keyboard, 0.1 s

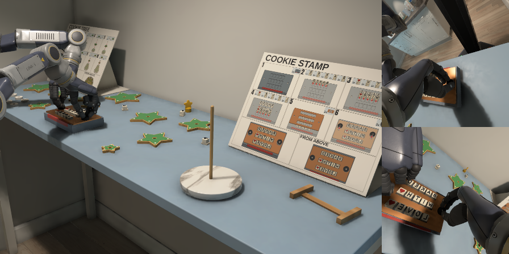R -349 420 1279, -1 100 3, 76 -1 65, 7, tips 10 37 122, 24 58 124, 6 61 125, -10 42 57, -22 41 52. L -458 419 1391, 2 100 -1, 34 0 94, 7, tips 26 -36 123, 21 -59 124, 5 -56 124, -10 -42 56, -22 -41 51. Base. Camera 473, 0 34 94, 100 0 0

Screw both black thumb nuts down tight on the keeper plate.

R> s1 x7 L> x7
